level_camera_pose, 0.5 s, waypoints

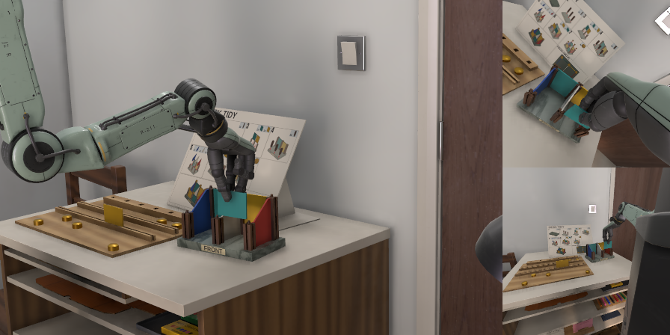R -63 437 1763, 2 100 2, 58 -2 82, 0, tips 20 46 148, 31 64 150, 8 64 150, -13 52 68. Base. Camera 581, -1 21 98, 100 4 0
R484609691502600502558498582000t500500500i500500500m500500500r500500500 B500500500

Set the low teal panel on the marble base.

R484613691504600502561496579000t502513496i498492497m499494497
